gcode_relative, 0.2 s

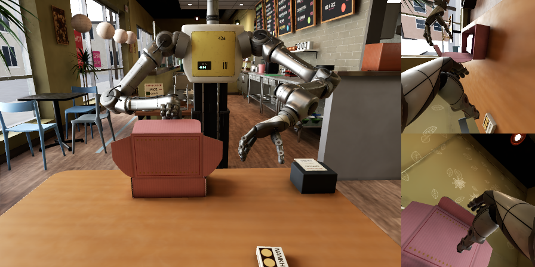R 582 -173 974, 92 0 -39, 39 0 92, 100, tips 9 -6 134, 25 111 135, 7 109 135, -12 109 131. L 708 111 907, 67 -25 -70, 35 94 0, 98, tips 9 6 134, 25 -109 135, 7 -108 136, -11 -109 131. Base. Camera 1420 -93 1193, -96 2 -28, 2 100 0

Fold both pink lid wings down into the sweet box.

T1 G91 G1 X-7.6 Y-9.5 Z12.2 A-1.2 B1.3 C1.2 S98.9
T1 M100 (index) 0.1 -1.2 0.0
